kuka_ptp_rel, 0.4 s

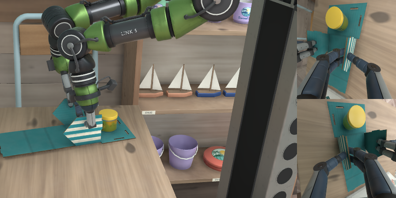R joints -4 13 65 -16 -88 -86, 495 -167 834, -15 40 -90, 6 92 40, 0, tips 0 -7 143, 12 6 146, -12 6 146. L joints -28 25 47 -10 -88 -61, 494 -42 833, -15 -40 -90, -7 92 -40, 0, tips 0 8 143, 12 -5 146, -12 -5 146. Torso joints 788. Base. Camera 802 922 1384, -41 -81 -43, -90 42 8

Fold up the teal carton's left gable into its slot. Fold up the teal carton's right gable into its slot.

R: PTP_REL {A1 -0.78, A2 -12.63, A3 15.84, A4 -1.26, A5 10.94, A6 4.13}
L: PTP_REL {A1 -4.88, A2 -12.19, A3 18.16, A4 -6.92, A5 4.41, A6 7.78}
